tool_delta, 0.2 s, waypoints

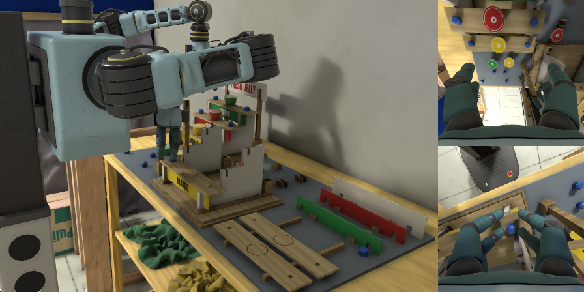R -137 367 1037, -8 100 -3, -21 1 98, 21, tips 18 -19 131, 19 18 131, -19 19 131, -19 -19 131. L -58 209 1268, 0 100 0, 55 0 -84, 112, tips 19 66 131, 19 -66 131, -19 -66 131, -19 66 131. Base. Camera 477, 1 31 95, 100 -3 0

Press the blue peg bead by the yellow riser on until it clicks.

R501500491500500500502t500499500i500501500m500500500r500499500 L500500500 B500500500
